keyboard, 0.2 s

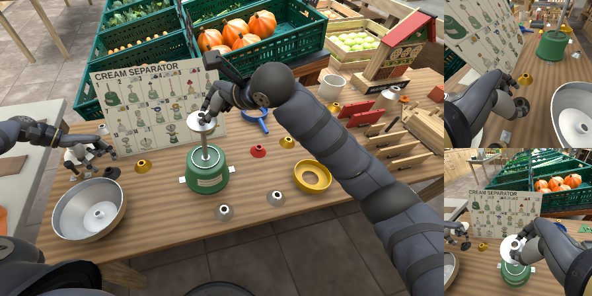R -47 350 396, -57 82 -3, -5 0 100, 12, tips 15 26 124, 15 61 125, 6 45 63, -10 43 56, -22 42 51. L -389 561 399, 42 82 -39, -68 0 -74, 31, tips 15 -15 124, 15 -79 125, 6 -44 74, -10 -40 67, -22 -39 59. Base. Head 14 50. Camera 1406, 0 77 64, 100 0 0

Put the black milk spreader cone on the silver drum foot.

R> f20 x12 L> f20 x6 thumb 0 -1 0 index 0 2 0
